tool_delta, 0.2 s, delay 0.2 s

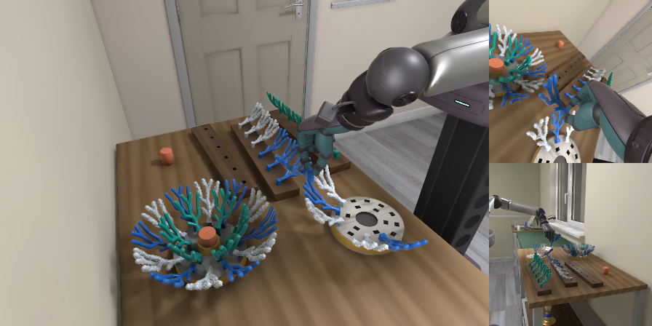R 110 359 497, -4 100 0, -58 -2 81, 0, tips 15 35 124, 16 56 126, 7 45 62, -10 42 56, -22 42 51. Base. Camera 508, -3 57 82, 100 6 0

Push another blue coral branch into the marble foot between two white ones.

R477419557500503493499t502514495i503486494r500500500l501500500 B500500500
